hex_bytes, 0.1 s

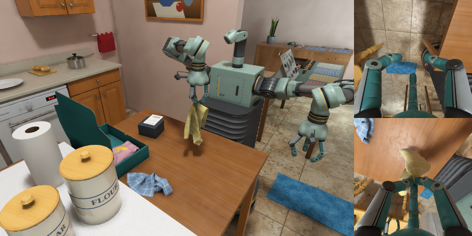R 85 407 861, 0 100 0, 63 0 77, 3, tips 0 -6 145, 9 7 147, -8 7 147. L 491 529 634, 0 100 0, -100 0 5, 55, tips 0 36 147, 31 -18 146, -31 -18 146. Base. Camera 710, -1 50 87, 100 1 0

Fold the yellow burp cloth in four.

800800800800800800FFF8008008008008008008008008008008008008008008009B1800800800800800800800800800800800800
